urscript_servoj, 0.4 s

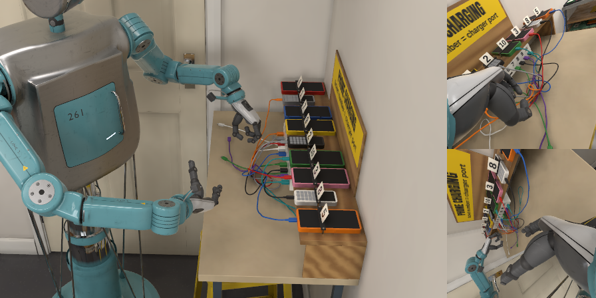R joints 55 7 -64 56 -60 63 -124, 433 125 201, -59 78 21, 35 48 -80, 96, tips 15 -12 123, 21 106 124, 4 106 125. L joints -29 35 35 123 52 -65 10, 318 438 110, 4 -20 -98, -98 -20 0, 6, tips 18 -32 106, 18 -62 107, 7 -44 74. Torso joints 417. Base. Camera 1227 -711 1072, -54 62 -56, 75 66 0
servoj([0.9528, 0.1278, -1.1177, 0.9842, -1.0387, 1.0942, -2.1696]) # right
rq_move(0) # right
set_thumb([0.015, -0.012, 0.123]) # right
set_index([0.021, 0.106, 0.124]) # right
set_middle([0.004, 0.106, 0.125]) # right
servoj([-0.5118, 0.6070, 0.6033, 2.1389, 0.9120, -1.1343, 0.1682]) # left
rq_move(238) # left
set_thumb([0.018, -0.032, 0.106]) # left
set_index([0.018, -0.062, 0.107]) # left
set_middle([0.007, -0.044, 0.074]) # left
set_torso([0.417])
set_base([0.000, 0.000, 0.0000])

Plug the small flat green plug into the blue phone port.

servoj([0.9520, 0.1275, -1.1174, 0.9833, -1.0385, 1.0945, -2.1712]) # right
servoj([-0.5353, 0.7751, 0.5656, 1.9153, 1.3887, -1.1125, -0.5119]) # left
set_thumb([0.018, -0.031, 0.106]) # left
set_index([0.017, -0.062, 0.107]) # left
set_middle([0.006, -0.044, 0.074]) # left
